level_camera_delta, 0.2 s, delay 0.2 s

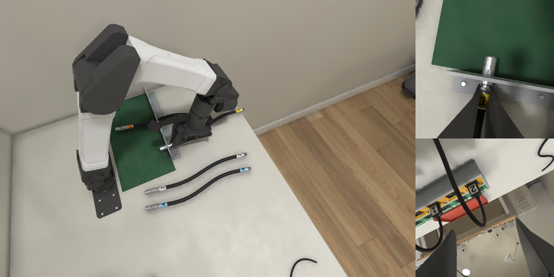R 125 494 -261, 72 60 36, -26 -25 93, 75. L -119 572 308, -38 91 -17, -40 1 92, 12. Camera 603, -2 87 49, 100 2 0

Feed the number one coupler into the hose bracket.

R500500500 L504490503503500495526
